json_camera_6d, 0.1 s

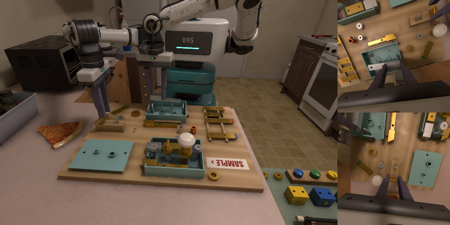R -227 -3 631, 1 84 54, -8 53 -84, 29. L -49 -76 731, 1 85 53, -98 -11 18, 46. Base. Camera 1331, 0 -85 -53
{"right": {"position": [-0.227, -0.003, 0.631], "rotation": [0.997, 0.036, -0.067, -0.076, 0.535, -0.841], "gripper": 0.029}, "left": {"position": [-0.049, -0.076, 0.731], "rotation": [-0.213, 0.520, -0.827, -0.977, -0.108, 0.183], "gripper": 0.046}, "base": [0.000, 0.000, 0.000]}

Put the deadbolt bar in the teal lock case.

{"right": {"position": [-0.227, -0.003, 0.631], "rotation": [0.997, 0.041, -0.065, -0.077, 0.533, -0.843], "gripper": 0.029}, "left": {"position": [-0.069, -0.074, 0.753], "rotation": [-0.092, 0.535, -0.840, -0.996, -0.049, 0.078], "gripper": 0.037}, "base": [0.000, 0.000, 0.000]}
